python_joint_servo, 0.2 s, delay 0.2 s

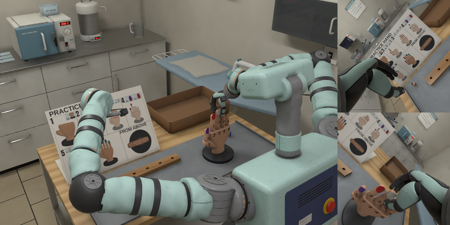R joints 124 68 -92 122 102 -86 110, 496 -124 222, 4 0 -100, 100 -2 4, 27, tips 13 19 104, 18 59 105, 3 59 105. L joints 91 97 -58 104 117 -85 53, 524 362 271, 0 -1 -100, -100 8 0, 28, tips 12 -19 105, 17 -60 105, 4 -60 105. Torso joints 203. Base. Camera -397 649 881, 75 -45 -49, -53 -85 -3
right.servo_j([2.170, 1.192, -1.613, 2.121, 1.781, -1.503, 1.921])
right.gripper.move(0.027)
right.move_thumb(0.013, 0.019, 0.104)
right.move_index(0.018, 0.059, 0.105)
right.move_middle(0.003, 0.059, 0.105)
left.servo_j([1.592, 1.688, -1.014, 1.811, 2.049, -1.488, 0.933])
left.gripper.move(0.028)
left.move_thumb(0.012, -0.019, 0.105)
left.move_index(0.017, -0.060, 0.105)
left.move_middle(0.004, -0.060, 0.105)
torso.move(0.203)
base.move(0.000, 0.000, 0.000)

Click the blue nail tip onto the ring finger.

right.servo_j([2.200, 1.203, -1.596, 2.092, 1.838, -1.520, 1.876])
right.gripper.move(0.028)
right.move_thumb(0.013, 0.019, 0.105)
right.move_index(0.018, 0.061, 0.105)
right.move_middle(0.003, 0.060, 0.105)
left.gripper.move(0.029)
